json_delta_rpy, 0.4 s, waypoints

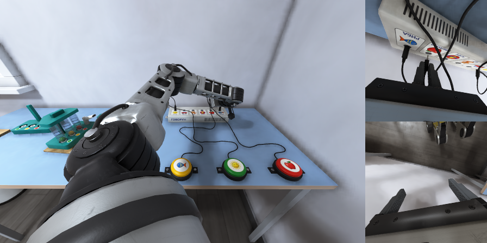R 341 -316 263, 0 0 -100, 0 100 0, 110. L 520 589 85, 14 81 -57, -98 17 0, 11. Base. Head 64 33. Camera 79 80 392, 37 75 -54, 90 -44 0

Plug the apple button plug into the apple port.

{"left": {"position": {"x": -0.1, "y": 0.0, "z": -12.5}, "grip": 0.00}, "base": {"forward": -0.2, "left": -0.1, "turn_left": 0.0}, "head": {"pan": -0.1, "tilt": 0.0}}
